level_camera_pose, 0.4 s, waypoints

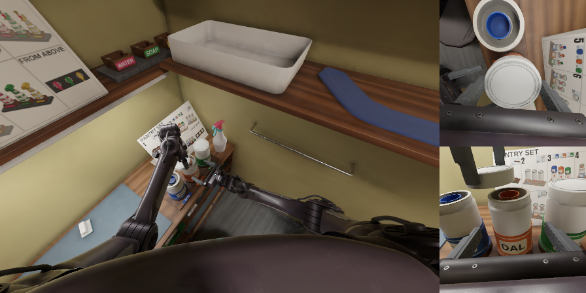R -107 718 380, -85 23 48, 49 0 87, 108. L -195 635 391, 0 100 0, -64 0 77, 89. Base. Head -7 53. Camera 1650, 0 80 60, 100 0 0
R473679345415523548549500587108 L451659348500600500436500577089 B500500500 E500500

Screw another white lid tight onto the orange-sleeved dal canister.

R468681348415523548550500587108 L454659351500600500436500577079 B501500500
